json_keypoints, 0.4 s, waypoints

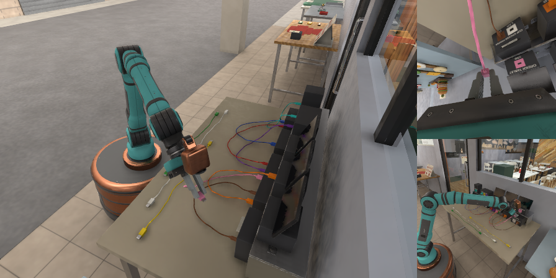R 648 -707 222, 57 -46 -68, 63 77 0, 15. Camera 773 -1183 783, -17 79 -60, 98 22 1
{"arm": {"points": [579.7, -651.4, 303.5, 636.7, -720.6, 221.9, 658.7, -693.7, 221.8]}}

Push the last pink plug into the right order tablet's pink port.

{"arm": {"points": [695.5, -670.3, 306.1, 779.1, -698.8, 224.3, 783.4, -679.2, 224.3]}}
